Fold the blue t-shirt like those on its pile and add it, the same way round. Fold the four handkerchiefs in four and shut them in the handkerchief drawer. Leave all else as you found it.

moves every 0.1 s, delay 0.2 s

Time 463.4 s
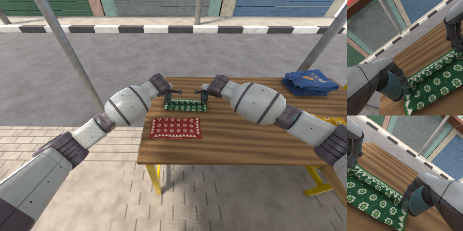C548 R552644415501600508503492600000t521555650i529570654m506567653e630587300 L494646417500600507493507401000t522447651i530430653m506433652e409607305 E500548

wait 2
L500501500
R500501500
L500502500
R500502500
L500502500
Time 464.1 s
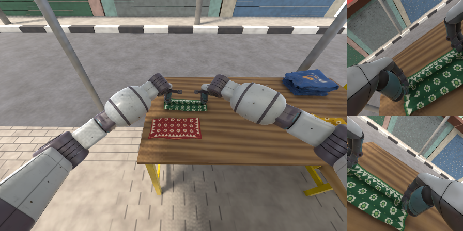C548 R552644415501600507503493600000t521555650i529570654m506567653e630587300 L494646417500600507493507401000t522447651i530430653m506433652e409606306 E500548

R500502500
R500502500 L500502500
hold
hold
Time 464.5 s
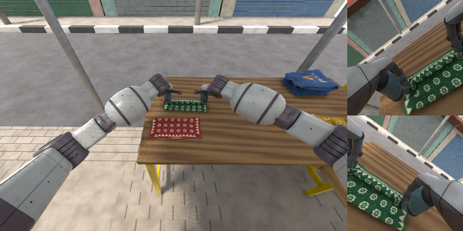C548 R552644415501600507503493600000t521555650i529570654m506567653e629587300 L494646417500600507493507401000t522447651i530430653m506433652e410607306 E500548

R501501500
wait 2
Ri500484494
R500500501t503516493i500485494 Lt502483493i499514495m500504499
R500500502t502507497i500491497m500499499 L500500502t501492497i499508497m500501500
R500500503t500495501i501499500m500504501 L500500504t500504501i499500500m500495502
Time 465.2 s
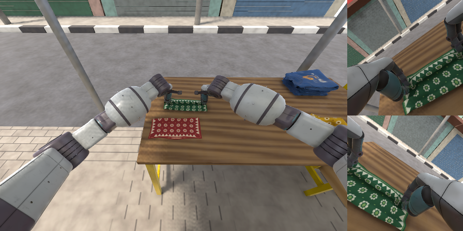C548 R552645415501600507503493600000t522555650i529570654m506567653e630587300 L494647417500600507493507401000t522447651i530430653m506433652e410607306 E500548

R500501504t500487503i501504501m500508502 L500500504t499512502i500494501m500491502
R500501504i501503501m500506502 L500500504t499511502i500496501m499493502
R500500504t500487502i500507501m500507501 L500500504t499512502i500493501m500494501
R500499504t500494501i500502500m500502500 L500500503t500504501i500498500m500498500
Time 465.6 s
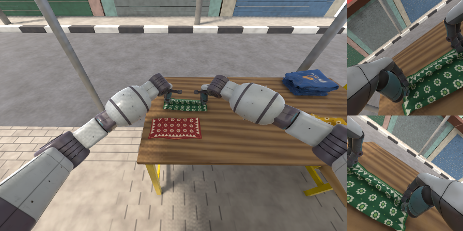C548 R552645416501600507503493600004t522547652i530572654m506572654e629587300 L494647418500600507493507400006t522454652i530428654m506427654e410606306 E500548

R500500503t500493501i500504500m500504500 L500500503t500504500i500496500m500496500
R500500503t500497500i500501500m500501500 L501500504t500501500i500499500m500499500
R500500503t500494500i500504500m500504500 L501500504t500504500i500496500m500496500
R500501504t500496500i500501500m500501500 L500500503t500501500i500498500m500499500
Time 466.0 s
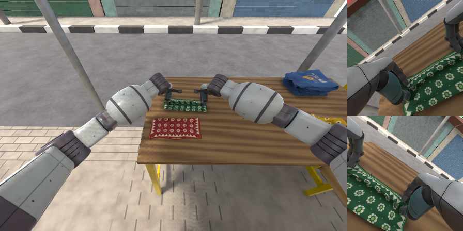C548 R552645418501600507503493600017t521539654i530576655m506577655e628587301 L494647419500600507493507401018t521461653i530423655m506423655e411606307 E500548

R501501504t500494500i500504500m500504500 L500500504t500504500i500495500m500495500
R500501504t500497500i500502500m500502500 L500500504t500501500i500499500m500499500
R500501504t500494500i500505500m500505500 L500500504t500505500i500496500m500496500
R500501504t500498500i500502500m500502500 L500500503t501502500i500499500m500499500
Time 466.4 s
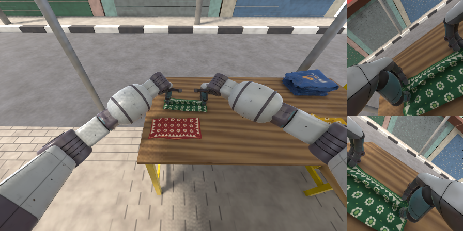C548 R552645419501600507503493600026t521533653i530579655m506580655e627587302 L495647421500600507493507401025t521464653i530419655m506419655e412606308 E500548

R500501503t501495500i500505500m500505500 L501500503t501505500i500495500m500495500
R500501503t501494499i500506500m500506500 L501500503t500505500i500494500m500494500
Lt500505500i500495500
L500500501
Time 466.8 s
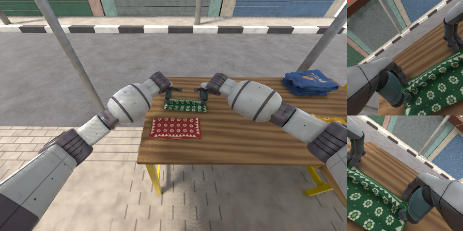C548 R552645420501600507503493600035t521529653i530584655m506584655e626587302 L495647422500600507493507401032t522468653i530416655m506416655e413605308 E500548

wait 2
Rt500499501
Rt500500501
R500498500t500498501i500502500m500502500 L500498500t500501500i500499500m500499500
R500493500 L500493500
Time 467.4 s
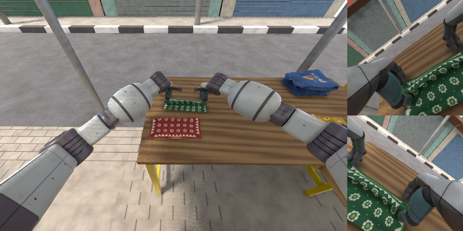C548 R552645421501600507503493600043t522525653i530588655m506588655e626587303 L495646422500600507493507401040t521472653i530412655m506412655e413605308 E500548

R500488500 L500488500
R500485500t500501500 L500485500
R500487498499500501500t500501500i500502500m500502500 L500488499499500500500t500502500i500498500m500498500
R500493492497499501500 L500493497497501500500t500503500i500497500m500497500
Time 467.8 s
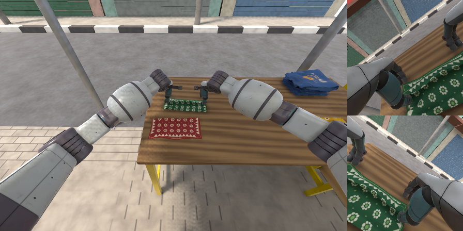C548 R552641421501600507503493600046t521523653i530590655m505590655e626586303 L495643422500600507493507401042t521473653i530411655m506411655e413605309 E500548

R501498487494499500500m500501500 L500498494495502500500t500503500
R501499485493499500500 L499500494494502500500
R501499488495499501500 L500501495495502500500
R500503493 L500504497
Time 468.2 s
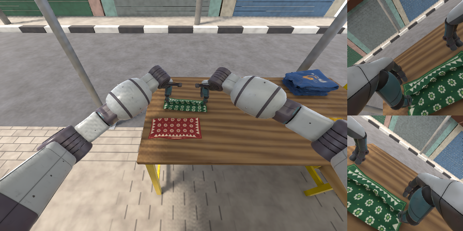C548 R552639417500600502502498600047t522524653i530592655m505592655e628585302 L495641420500600502491502400047t521475653i530408655m506408655e413603310 E500548

R500507498499500500500 L500507499
R500509500 L500509500499500500500
R500508500e499499501 L500508500
hold
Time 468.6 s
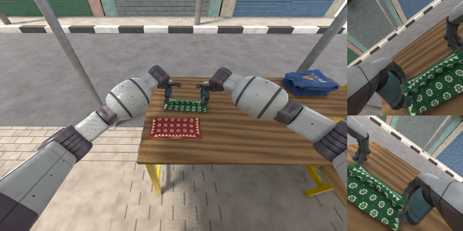C548 R552640414500600499502501600047t522524653i530592655m505592655e629585302 L495643419500600499490499401047t521476653i530408655m506408655e413603310 E500548

hold
R500500500
hold
Rt500498500i500502500m500502500 L500501500t500502500i500498500m500498500
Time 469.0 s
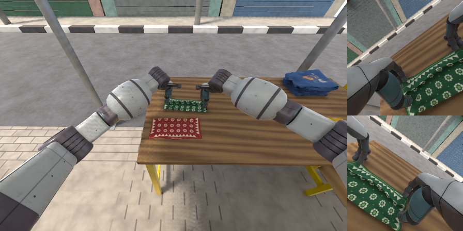C548 R552642414500600499502501600047t522524653i530592655m505592655e629585302 L495644419500600498490498401047t521476653i530408655m506408655e413603310 E500548

R499501499t500496500i500504500m500504500 L500502500t500503500i500497500
R499502498 L501502500m500498500
R499503498499500500500 L501502499
R499503499 L501502499
R499502499 L501503499
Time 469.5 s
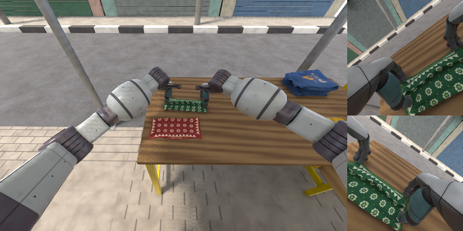C548 R552642414500600499502501600053t521521653i530595655m505595655e629585302 L495645419500600498490498401052t521478653i530406655m506406655e413604310 E500548

R499502499
hold
L501500500
hold
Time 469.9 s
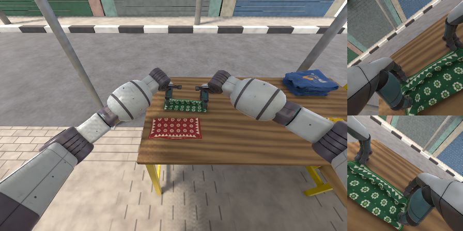C548 R552643413500600498502502600055t521521653i530596655m505596655e628585302 L495646419500600498490498401053t521478653i530405655m506406655e414604309 E500548

hold
L499501500
R500501500 L499502500
R500503500 L500503500
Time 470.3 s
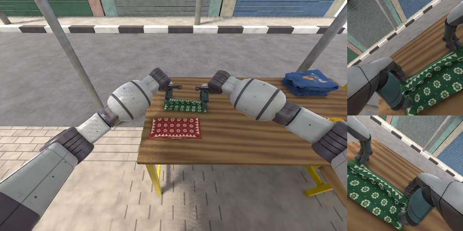C548 R552644413500600498502502600055t521521653i530596655m505596655e628585302 L496646419500600498490498401053t521478653i530405655m506406655e414604309 E500548

R500504499 L500503500
R500503500 L500503500
R500503500 L500503500
R500503500
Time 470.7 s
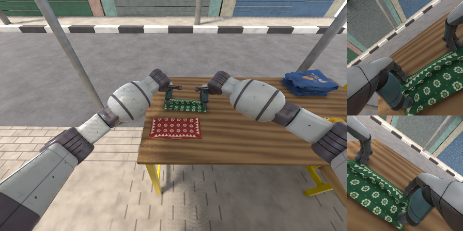C548 R552645413500600498502502600055t521521653i530596655m505596655e628586301 L495647419500600498490498401053t521478653i530405655m506406655e414605309 E500548

R500503500 L500503500
R500503500 L500503500
L500504500
R500503500
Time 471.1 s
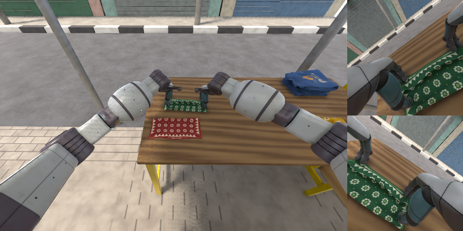C548 R552646413500600498502502600055t521521653i530596655m505596655e628586302 L495648419500600498490499401053t521478653i530405655m506406655e414605309 E500548

Ri499500500
Lt501500500m500499500
Rm501500500
Ri500499500
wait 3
R501504500500500500500
R501504500501500500500i500499499m500500499 L500504500500500501500
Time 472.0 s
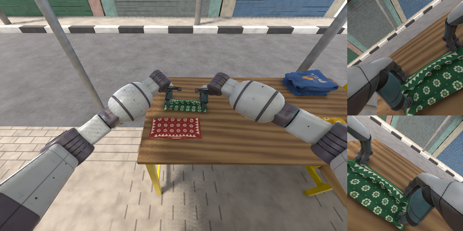C548 R552646414500600499502501600055t521520653i530596655m506596655e628587302 L495648419500600499490499401053t521479653i530405655m506405654e414605309 E500548

R500504499501500499500
Lm500499500
R500503500501500500500m499500500 L500503500500500500500t501501500
R500503501501500500500i500500501
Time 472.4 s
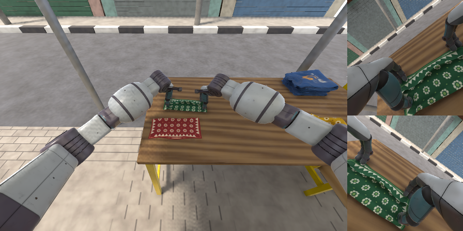C548 R551646413500600500502500600054t522521653i530595654m506596654e629587301 L495648419500600499490499401053t521479653i530405655m506405654e414605309 E500548

Rt500499500m500500501
Lt502501500
Ri500501500
Lm500501500
R501504499t500497500i500504500m500503500 Lt501503500i500498500m500498500
L500504499
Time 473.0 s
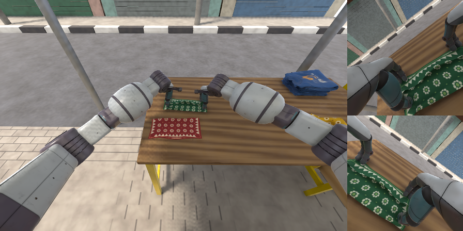C548 R552646413500600501502499600055t521520653i530595655m506595655e629587301 L495648419500600500489500401054t522479653i530405655m506405654e414605309 E500548

R500504498t500496500i500504500m500504500 L500504498t501504500i500496500m500497500
R500503498t500495500i501505500m500504500 L500503497t501506500i500495500m500497500
R500504497t500494501m500504500 L500503497t501506501m500497500
R500504497t500491501i501505500m499506500 L500504497t500508501i500494500m500495500
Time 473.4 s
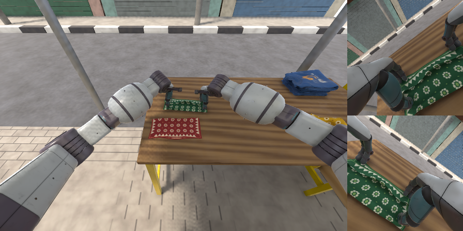C548 R552646413500600501502499600059t521519653i530599654m506598654e629587300 L495648419500600500489500401057t522480653i530403655m506403654e414606309 E500548

R500504497 L499503497
R500504497t500490500i500505500m500504500 Lt500509500i500494500m500494500
Ri499502500m500501500 L500504498i500499500
R499504497t500490499i499503500m501502500 L500503497t500510499i500498500m500494500
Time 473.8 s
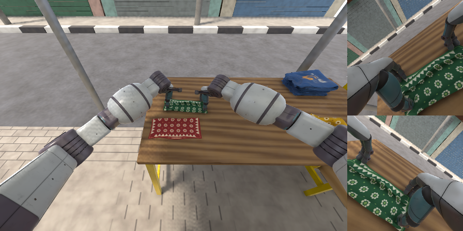C548 R552646412500600501502499600069t521514654i531603654m505604654e629587300 L495648417500600499490499401067t522485654i530397654m506398654e413606308 E500548

R499504497t501491499i499503500m500503500 L500503497m500495501
R500504497t501490499i500503500m500506500 L500503497t500509500i500497500m500493501
R500503497m500507501 L499503498t500506500
R500503497t501493500i500502500m500505501 L499503498t500501500i500496500m501493500
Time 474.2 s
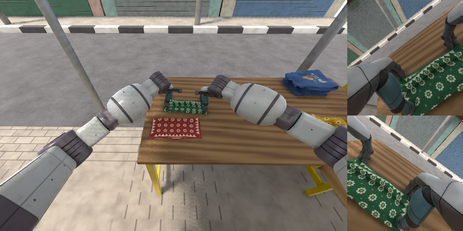C548 R552646411500600501502499600078t521507653i530607655m506605654e630587299 L495648416500600500490500401079t522494653i530395655m506394654e412606308 E500548

R500504498t500495500i500503500m500505500 L499503498t500499500i500496500m501492500
R500504498t500495500i500503500m500505500 L500504498i500496500m500492500
R500504498i500504500m500507500 L499504498t500501500i500497500m500493500
R500504498m500506500 L499503498t500503500i500497500m500493501
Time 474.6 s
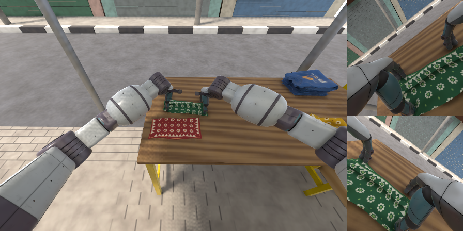C548 R552646410500600501502499600090t522500653i530610655m506610654e631588299 L495648415500600500490500401086t522496653i530390655m506388654e412607307 E500548

R501504498t499497500i500504500m500507500 L499503498m500494501
R501504497m500506500 L499504498t500506500i500496500m499493501
Rt499497500i500503500m500506501 L499504498i500498500m499495500
R500504498t499497500i500503500m500505501 L499504498t500507500i500496500m499493500
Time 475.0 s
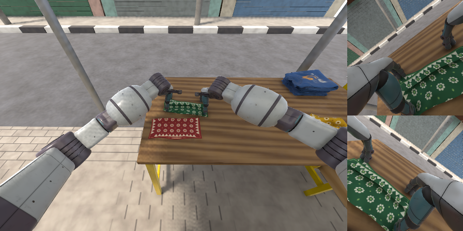C548 R552646409500600501502499600098t522498653i530614655m506617654e631588298 L495648414500600500489500401091t521497653i530387655m506384654e411607306 E500548

R500504498t499495500i500504500m500506501 L499504498
R501504497m500505500 L499504498t500507500i500495500m500492500
Ri500502500 L499504498i500497500
hold
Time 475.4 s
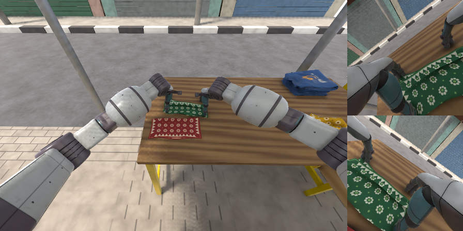C548 R551646408500600502502498600105t522495653i530618655m506622655e631588298 L495648413500600500489500401101t521503653i530383655m506380654e411608306 E500548

Rt498499499m500499500 Lt500503499
Lt500495501i500503500m500501500
Rt498500499m500498500 Lt500489502i500506501m500504501
Rm500497500 Lt500485502i500509501m500506500
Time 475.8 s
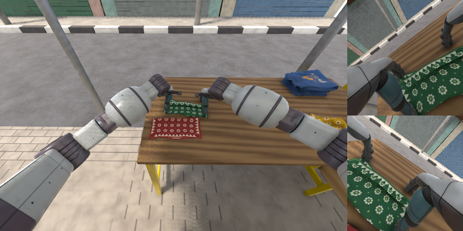C548 R552646407500600501502499600108t522494653i530620655m506624654e632588298 L495648413500600500489500401109t521508653i530380655m506377654e410608305 E500548

Rt498501500m500496500 Lt500488502i500506501
Rt498502501m500496500
Rm500496500 Lt500495500i500502500m499503500
Rt498503501m500496500 Lt500499500i500500499m499501501
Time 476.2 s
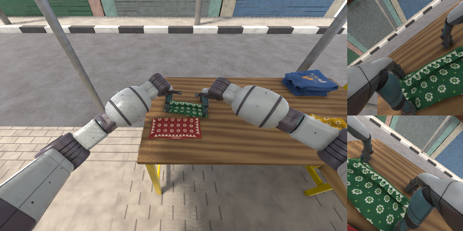C548 R552646407500600501502499600107t522493652i530620655m506622654e632588297 L495648413500600500489500401092t521497655i530388656m506382654e410608306 E500548

Lt500502499i500498499
Rt497503500
R501503500502501500500 L499504500502499500500t500503499
R502500499505502500500t497503500 L498502500504498500500
